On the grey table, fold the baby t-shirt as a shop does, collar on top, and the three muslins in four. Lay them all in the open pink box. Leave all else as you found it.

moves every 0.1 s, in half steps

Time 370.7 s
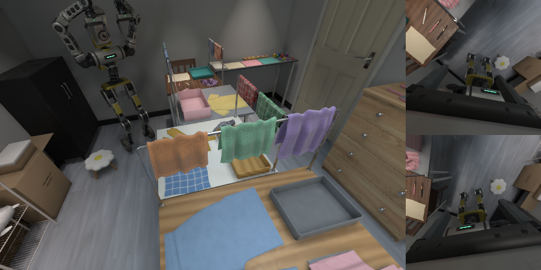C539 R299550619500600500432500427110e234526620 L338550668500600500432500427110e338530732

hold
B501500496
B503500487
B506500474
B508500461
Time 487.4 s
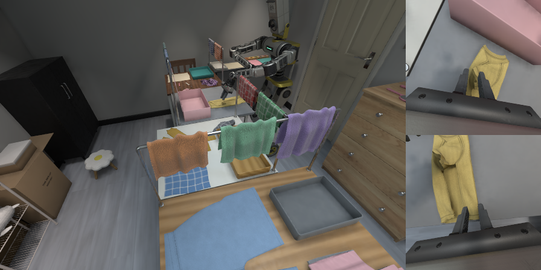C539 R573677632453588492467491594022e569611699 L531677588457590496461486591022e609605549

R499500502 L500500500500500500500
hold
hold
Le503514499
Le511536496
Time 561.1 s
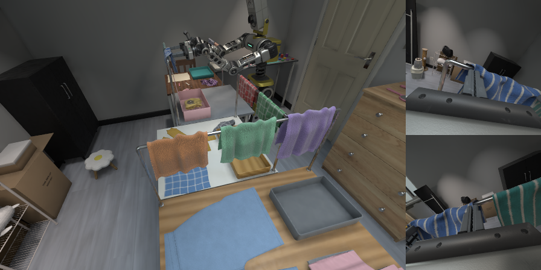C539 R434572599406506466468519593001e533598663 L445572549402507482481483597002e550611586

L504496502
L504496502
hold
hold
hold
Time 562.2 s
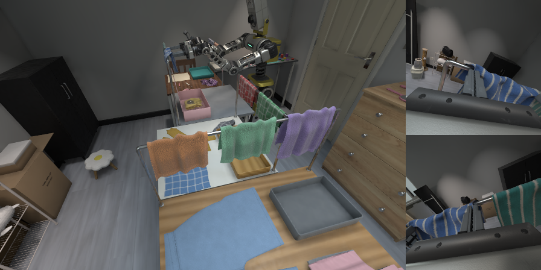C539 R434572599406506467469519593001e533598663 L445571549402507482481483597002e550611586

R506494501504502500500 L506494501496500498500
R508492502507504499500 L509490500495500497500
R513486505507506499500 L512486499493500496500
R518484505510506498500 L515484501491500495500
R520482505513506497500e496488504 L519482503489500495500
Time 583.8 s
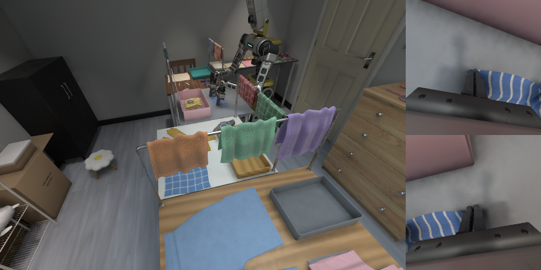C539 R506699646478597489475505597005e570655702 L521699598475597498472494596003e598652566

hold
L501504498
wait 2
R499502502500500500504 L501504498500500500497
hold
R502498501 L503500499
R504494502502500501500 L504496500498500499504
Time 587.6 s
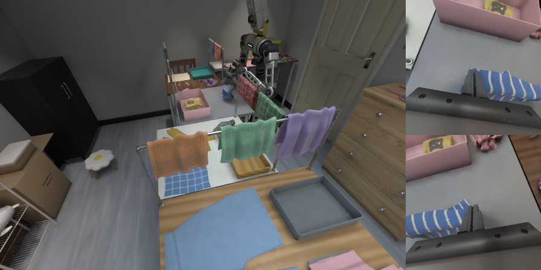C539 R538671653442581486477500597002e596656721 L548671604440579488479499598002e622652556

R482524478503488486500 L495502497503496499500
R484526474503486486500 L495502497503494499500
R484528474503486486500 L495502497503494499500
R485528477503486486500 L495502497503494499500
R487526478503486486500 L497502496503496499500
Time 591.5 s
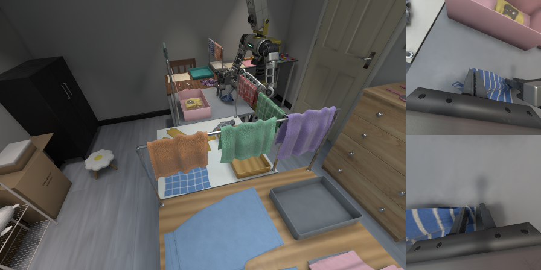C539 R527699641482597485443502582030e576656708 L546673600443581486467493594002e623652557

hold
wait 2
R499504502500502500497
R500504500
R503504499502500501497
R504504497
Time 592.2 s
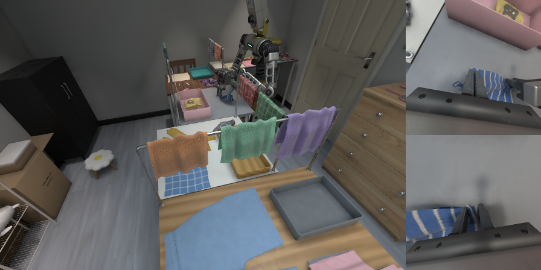C539 R527699640482597485443502582024e576656708 L546673600443581486467493594002e623652557

R504504496501500498497
R504504496
R504504496500500500497
R505504494
R505504494500500500497
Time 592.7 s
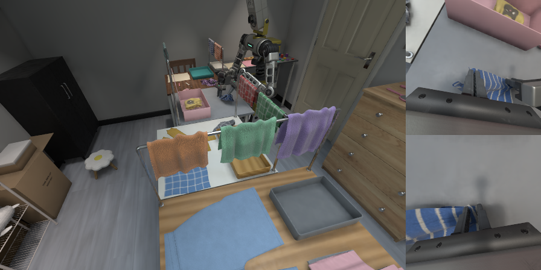C539 R528699639482597485443502582018e577656707 L546673600443581486467493594002e623652557

R504504496
R504504496500500500497
hold
R502504496500500500497
R501504498
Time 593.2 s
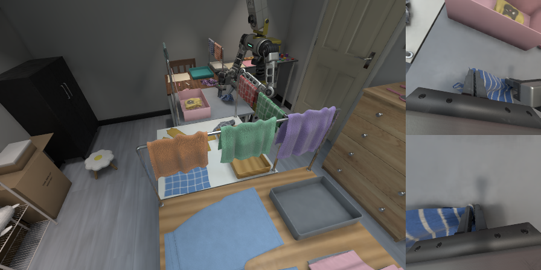C539 R529699638482597485443502582009e577657706 L546673600443581486467493594002e623652557

R500504500501500498497
hold
R500504500500500500497
hold
hold
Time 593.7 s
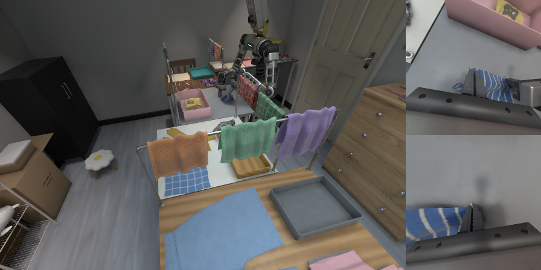C539 R529699638482597485443502582001e577657706 L546673600443581486467493594002e623652557

R502504501502500501508
R502504501502500501504
R500504500
hold
R499502502
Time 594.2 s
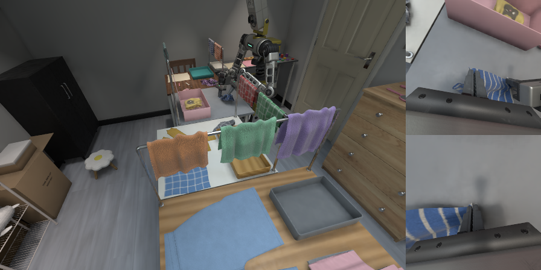C539 R529699638482597486443501582001e577657706 L546673600443581486467493594002e623652557

R499498502 L498500499
R499490502497502501500 L496498500
R496482503496504503500 L493498501501502498500
R496476504498506504500 L491496500499504497500
R494470504497506505500 L489494499499504497500
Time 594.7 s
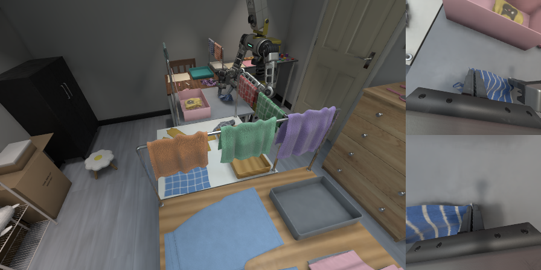C539 R528694639479597485446502584001e577657707 L544672600444582487469494595002e621653557

R493466505497506505500 L487492500499504497500
R491466509497508505500 L484490501499504497500
R487464509496508507500 L482488500497504496500
R488464510496508507500 L482488500497504496500
R487464512498508508500 L480486499497504496500
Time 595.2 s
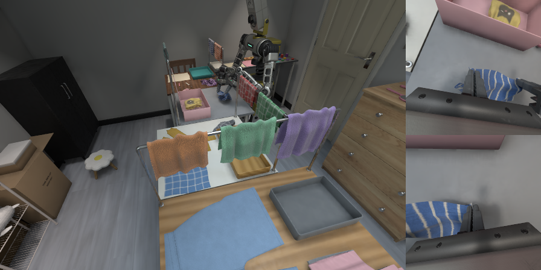C539 R525684641472595483452501588001e577656708 L540669600446583487472497596002e615653559

R485464512498508508500 L480484499
R482464513498510508500 L479482501499502497500
R482466513498510508500 L478482500497504496500
R482468513496510507500 L476484499497504496500
R482468513496510507500 L476486499499502497500
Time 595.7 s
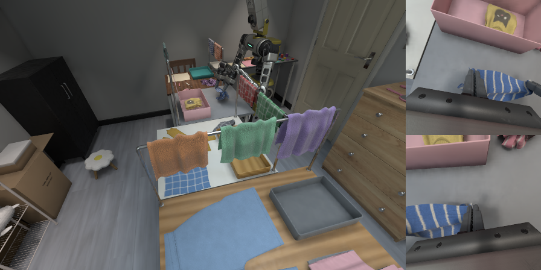C539 R520675645464592484460501592001e575656709 L533665600448584487475499597002e606653561

R480468512498510508500 L476486499499502497500e467492503
R478472512499510506500 L473488500500502496500
R478474507497510505500 L471490499500504496500
R477474506498510504500 L470492498500504496500
R475474505500510504500 L468494497
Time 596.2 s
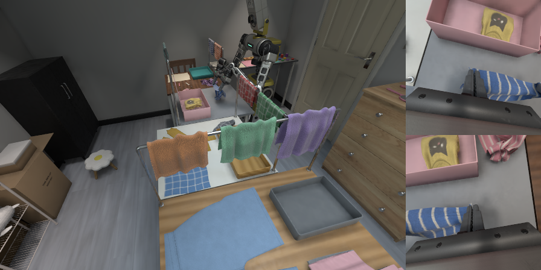C539 R514667647458590486469500595001e572655707 L525662600451586488477500597002e598651562

R471478503500510504500 L466496496501502498500
R470480503499510502500 L464496495502504496500
R470482503499510502500 L462496494500504496500
R472486502501510503500 L468498497
R477488502501508503500 L474500498501502498500
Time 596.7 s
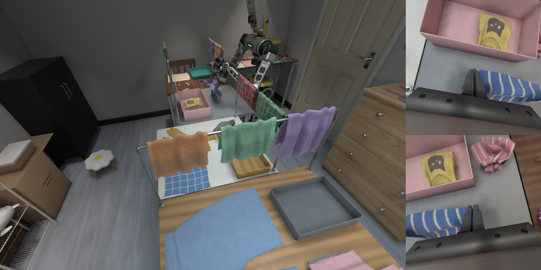C539 R506662648454588490478500597001e566653703 L516661599453588490480500598002e590649564

R484492501500506500500 L482500495
R489496499 L490500497
R496498500 L496500500
hold
hold
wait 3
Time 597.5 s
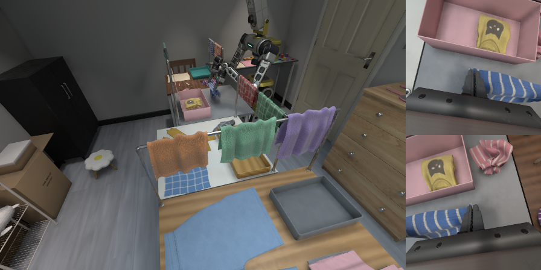C539 R504661648454588490480500598001e565652702 L514661599454588491480500598002e589648564

Re508504493
Re523512471
Re537516454 L499500497
Re541514447
Re541510447
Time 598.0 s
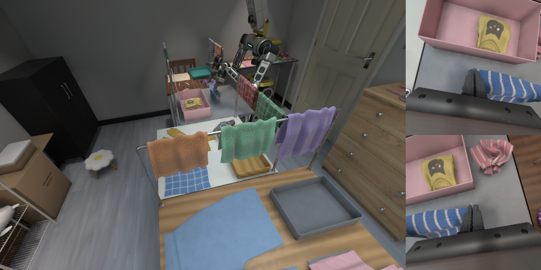C539 R504661648454588490479500598001e572655693 L514661598454588491480500598002e589648564

Re536506451 L500500500
hold
hold
hold
hold
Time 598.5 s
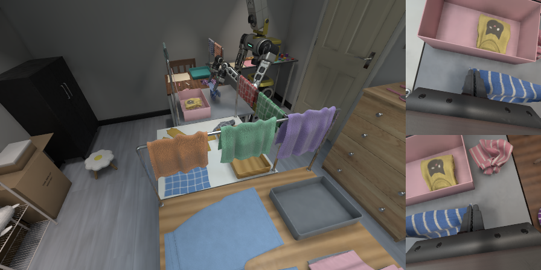C539 R504661648454588491480500598001e576656687 L514661598454588491480500598002e589648564

R500494500500502504500 L501494498
R500486500499502506500 L500486500498500504500
R499476502498500508500 L500476500498500508500
R499468502498500513500 L500468500496500512500
R500466500498500513500 L501464498497500514500
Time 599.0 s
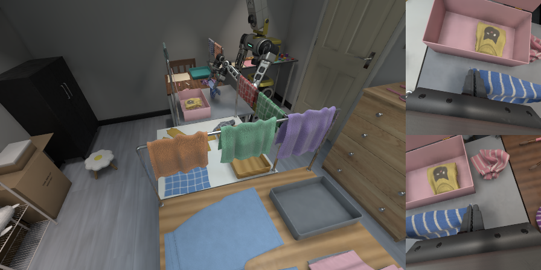C539 R504655648447584489480500598001e576656687 L514655599448585490481500598002e588647564

R500466500498500513500 L501466498498500513500
R499466502498500513500 L499466497498500513500
R499466502497502514500 L498466499495500513500
R499466502497502514500 L500466500495500513500
R499468502498500513500 L500466500498498513500
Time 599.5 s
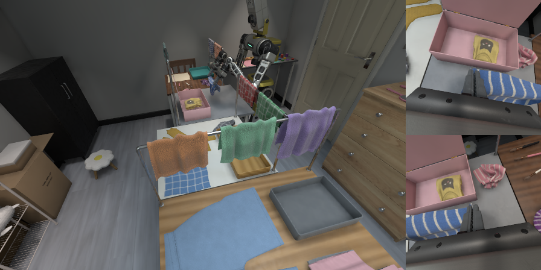C539 R504646648437577487481500598001e576656688 L514646598437577488481500598002e588646562

R499474502500500509500 L500474500498498508500
R499484502499500506500 L500482500497500505500
R499492502
hold
R500500500 L499500497500500500500
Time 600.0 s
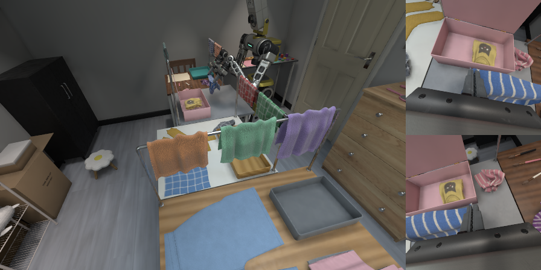C539 R504642648434574487480500598001e575656688 L514642599435575487480500598002e587646562

hold
hold
hold
hold
hold
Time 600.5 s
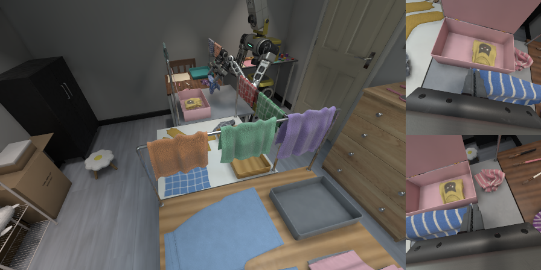C539 R504642648434574487480500598001e575656688 L514642598435575487480500598002e587646562

hold
Re492500507
Re474496529
Re460490549 L500500500
Re454484555
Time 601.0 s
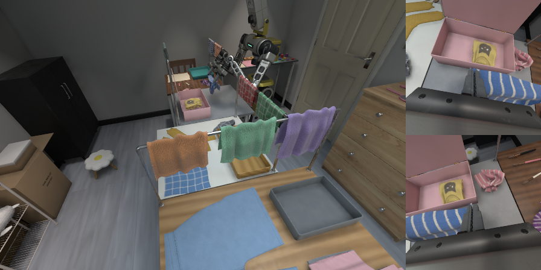C539 R504642648434574487481500598001e571655694 L514642598435575487480500598002e587646562

Re455480553
Re456478552
R497502501e469482536 L498502499
R493506501501500498500 L494506499
R487512498502500496500 L488512496499500497500
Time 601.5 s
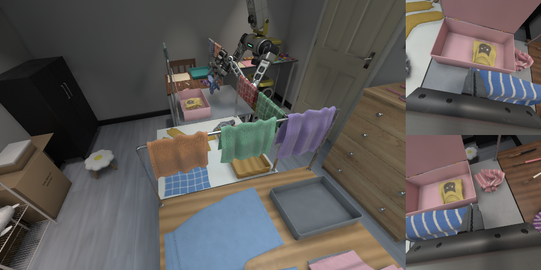C539 R503643648435575487481500598001e562651704 L513643598435575487480500598002e587646562

R481518497503500495500 L482518495501500494500
R481524497503500495500 L481524497502500492500e495496497
R483530498501500494500 L484530496502500492500
R494532499502500492500 L495532497501500494500
R508532502502500492500 L508530502501500494500
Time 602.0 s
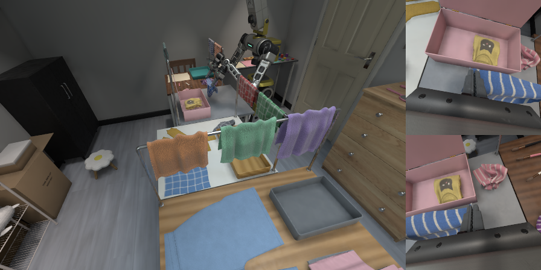C539 R500651647440579488480500598001e562651703 L510651598440579488480500598002e587646562

R524530505502500492500 L525530504502500492500
R538528508502500492500 L539528506502500492500
R543524508 L543526508
R542524510 L541524507
R540524509 L541522507
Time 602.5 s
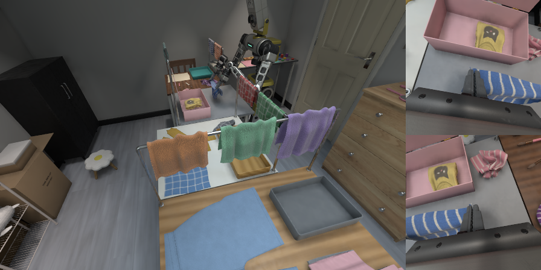C539 R510658649443581488480500598001e570654707 L520658600443582489480499598002e594649562

R539522506 L539520506
R541520507 L541520507
R540518509 L541518507
R540518509 L541518507
R540520509 L541518507
